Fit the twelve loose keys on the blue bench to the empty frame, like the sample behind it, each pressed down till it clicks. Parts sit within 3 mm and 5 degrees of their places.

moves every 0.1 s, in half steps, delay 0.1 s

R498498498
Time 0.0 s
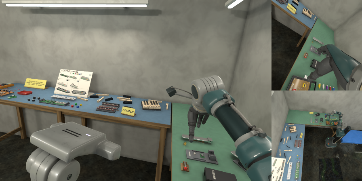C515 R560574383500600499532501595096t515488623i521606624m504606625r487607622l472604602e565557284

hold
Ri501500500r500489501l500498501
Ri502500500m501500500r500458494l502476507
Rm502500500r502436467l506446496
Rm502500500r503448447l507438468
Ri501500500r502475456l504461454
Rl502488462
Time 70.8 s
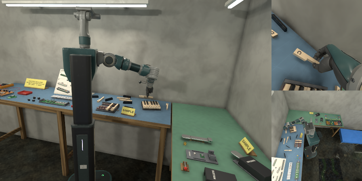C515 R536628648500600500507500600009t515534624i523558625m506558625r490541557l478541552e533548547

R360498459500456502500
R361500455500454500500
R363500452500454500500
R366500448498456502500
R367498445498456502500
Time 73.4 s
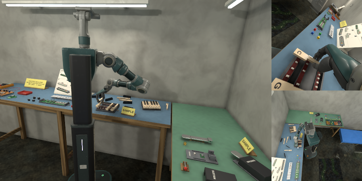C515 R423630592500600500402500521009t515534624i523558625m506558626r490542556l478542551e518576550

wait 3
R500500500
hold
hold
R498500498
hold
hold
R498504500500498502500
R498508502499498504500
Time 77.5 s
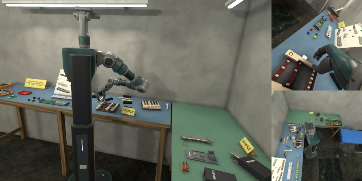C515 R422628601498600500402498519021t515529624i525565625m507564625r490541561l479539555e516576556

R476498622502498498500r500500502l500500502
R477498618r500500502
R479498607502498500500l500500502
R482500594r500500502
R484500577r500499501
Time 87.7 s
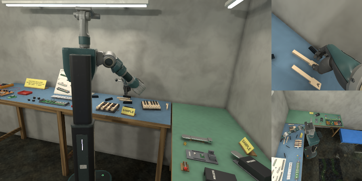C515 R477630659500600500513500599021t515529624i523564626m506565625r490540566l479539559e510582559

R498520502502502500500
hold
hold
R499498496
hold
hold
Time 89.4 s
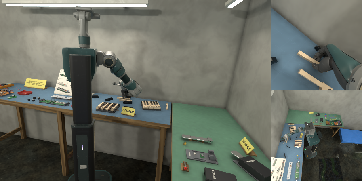C515 R472640661500600500516500599011t515533625i524559626m507559626r490540566l479539559e502588561

R497502497t501512497i499494498m499497498r500500497l500500498
Rt502515496i499493498m499495497
Rr500500497l501500497
Ri499492498r500500497
Rl501500498
Rr500500497l500500498
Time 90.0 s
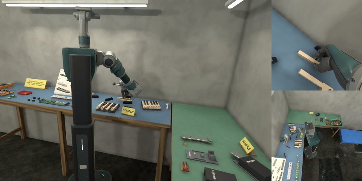C515 R472640661500600500516500599009t515534624i524558626m506559625r491540562l480539556e502588561

hold
R499494496i498492497r499500497l500500498
R497484497500498500500
R496462493500490500500t501513496r500501497l500501498
R491432486500476500500
R488426474500460500500
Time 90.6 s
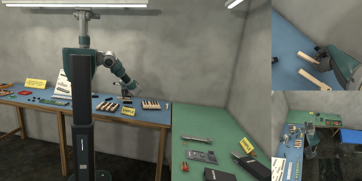C515 R471637661500600500514500599009t515534624i524558626m506559625r490540558l479540553e503587561

R482442465500442500500t502513496r499501499l500501499
R479468460500430500500
R474486457500424500500
R474496455500422500500r500502499l500501499
R474498455502420500500
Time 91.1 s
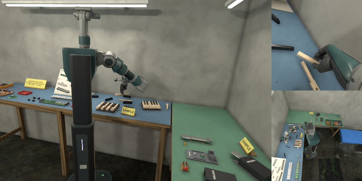C515 R467625652501600500465500594009t514534624i524558626m506559625r490541557l478541551e516575558

R474498455502420500500
R474500455502420500500
R474500455500420500500
R474498455500420500500
R474500455500420500500
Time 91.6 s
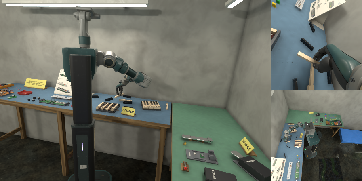C515 R461625642501600502413500549009t514534624i524558626m506559625r490543556l478542551e521568560

R474498455502420500500
R474500455502420500500
R474498455500422500500
R474500455500422500500
R474498455500420500500
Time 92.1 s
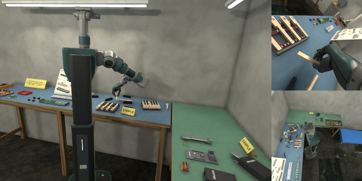C515 R455625632500600504401500489009t514534624i524558626m506559625r490543556l478542551e516569566

R474500455500420502500
R474498457500422502500
R474500455502422500500
R474498455502422500500
R476500454500422500500e473500535
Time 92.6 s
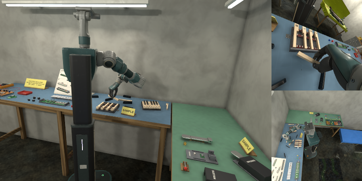C515 R448625620496600503435500424009t514534624i524558626m506559625r490543556l478542551e509572574

R474498457500422500500e478484542
R474498457500420500500e482468549
R474498457500422502500e481458553
R476500454498422502500e479456552
R474500455498422500500e473456553
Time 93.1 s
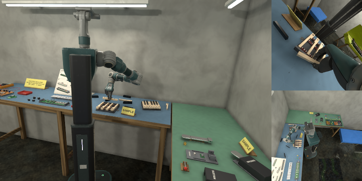C515 R442625609493600501499500400009t514534624i524558626m506559625r490543556l478542551e504567585

R474498455500422500500e465458555
R474498457500422500500e461454556
R474500457498422500500e455452555
R474500457498424500500e445446557
R474500457498428500500e442450552
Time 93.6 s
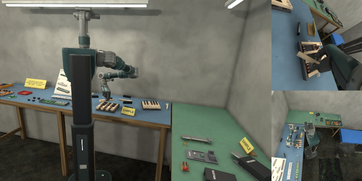C515 R436625598494600496563501422009t514534624i524558626m506559625r490543556l478542551e494556598

R477498460498434500500e440452546
R480498465498442500500e444464535
R484498473500452500500e456478524
R489504478500464500500
R490512484500476500500
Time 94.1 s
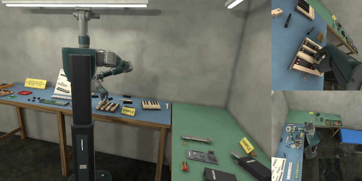C515 R431625589496600492594501467009t514534624i524558626m506559625r490543556l478542551e480546609

R494518489498486498500
R495518495500492500500
R497514497500496500500
hold
hold
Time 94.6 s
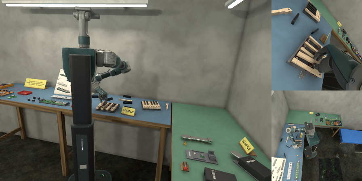C515 R429629587497600491598501480009t514534624i524558626m506559625r490543556l478542551e476548610

hold
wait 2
R500502498502504500500
R500506500502510500500
R500508500502512500500
R500508498
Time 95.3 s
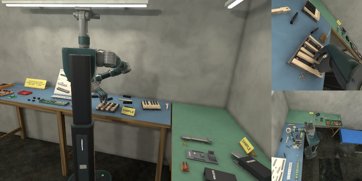C515 R430630587497600492597501476009t514534624i524558626m506559625r490543556l478542551e476549609

R498508498
R498508498496500501500
R498508500494500501500t503513496i498491497m500495498
R500508500494500501500
hold
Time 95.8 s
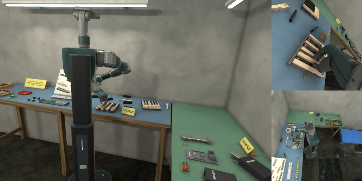C515 R430632587497599490597501474009t514534624i523558626m506559625r490543556l478542551e477550609

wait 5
Rt502507498i500496498m500497499
Rt500501500i500499500m500499500
Rt500499500i500501500m500501500
Rt500498500i499502500m500502500
Rt500498500i499502500m500503500
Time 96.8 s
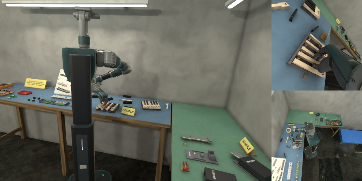C515 R430632587496599489597501474011t514533625i523558626m506560625r490543556l478542551e477550609

Rt500498500i500503500m500503500
Rm500501500
Rt501499500i501503500r500499502l500499501
Rt501500500
Ri500503500l500499501
Ri500503500r500500502l500500501
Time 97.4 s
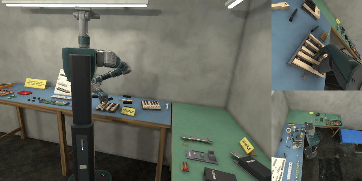C515 R430632587496599489597501474016t514530625i523561626m506562625r490543557l478542551e477550609

R500496498i500503500l500500501
R500490498502498500500i500503500l501500501
R497484497504498499500r500500502l501500501
R497484497510494498500i501500500r500498503l500500502
R495486497520492496500i501499500m500501500r500498504l501498505
R495492497520492496500i500498500
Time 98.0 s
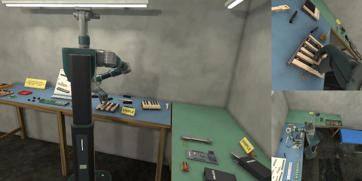C515 R430630587497599490597501475018t515530625i523565625m506562625r490542560l478541553e477549609

Rr500499503l500500503
Ri500499500r500500502l500500502
R500498498r500500502
Rt500506500i500496500m500495500l501499502
Ri500495500r500500501
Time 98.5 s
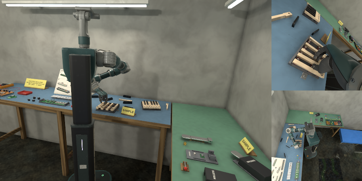C515 R430629587499600500598501479017t515530625i524563625m506563625r490540565l478540559e475549610

Rt500506500i500495500m500495500
Rt500505500i500495500m500495500
Rt500505500i500495500m500495500
Rt500505500i500495500m500495500
Rt500505500i500495500m500495500
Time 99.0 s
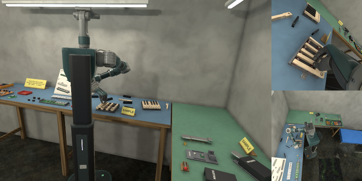C515 R430629587499600500598501479002t515539625i524556626m506555626r490540566l479539560e475549610

Rt501506498i499498499m500497499l500500499
Rt501510496i499496498m500496497r500501498l500500498
Rt501509497m500496498r500500497l501500497
Rt500504499i500498500m500498499r500500497
Rr500500497l500500497
